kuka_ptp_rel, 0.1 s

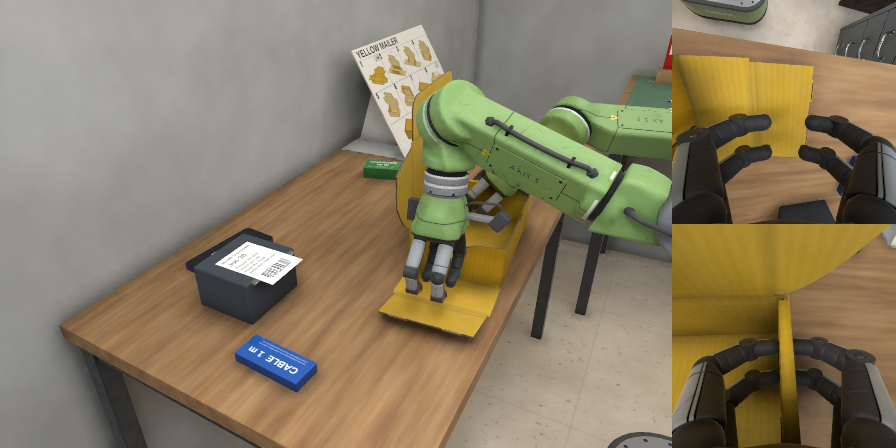R joints -13 -25 52 66 151 63 -93, 581 -131 23, 66 -3 -75, 2 -100 5, 5, tips 19 -10 128, 18 11 129, -18 10 129, -18 -11 128. L joints -4 9 24 77 112 143 37, 524 213 52, -1 19 -98, -5 98 19, 32, tips 18 28 130, 18 -20 129, -18 -20 129, -18 24 129. Torso joints 692. Base. Camera 322 805 512, 46 -75 -48, -87 -50 -5

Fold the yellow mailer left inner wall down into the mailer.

R: PTP_REL {A1 0.04, A2 0.00, A3 -0.01, A4 0.00, A5 0.06, A6 -0.03, A7 -0.04}
R: GRIP(0.0)
L: PTP_REL {A1 2.33, A2 0.30, A3 -1.47, A4 0.53, A5 4.50, A6 -2.05, A7 0.32}
L: GRIP(37.0)
L: SET_thumb({thumb_x 0.0, thumb_y 3.4, thumb_z 0.9})
L: SET_index({index_x 0.0, index_y -4.6, index_z 1.1})
L: SET_middle({middle_x 0.0, middle_y -4.6, middle_z 1.1})
L: SET_ring({ring_x 0.0, ring_y 5.4, ring_z 1.3})
